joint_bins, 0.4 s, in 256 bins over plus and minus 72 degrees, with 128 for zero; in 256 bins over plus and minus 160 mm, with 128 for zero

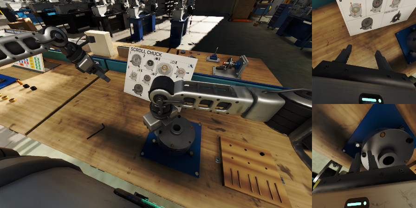R joints 79 1 -90 100 -101 91 45, 318 77 110, 0 0 -100, 81 -59 0, 22. L joints 101 84 -99 96 -75 65 -29, 468 415 208, 40 -30 -86, -61 -80 0, 70. Torso joints 479. Base. Head 19 47. Camera 115 26 492, 65 22 -73, 32 -95 0

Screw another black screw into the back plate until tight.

132 128 124 128 131 124 44 50 128 128 128 128 128 128 128 162 128 128 128 128 128 128
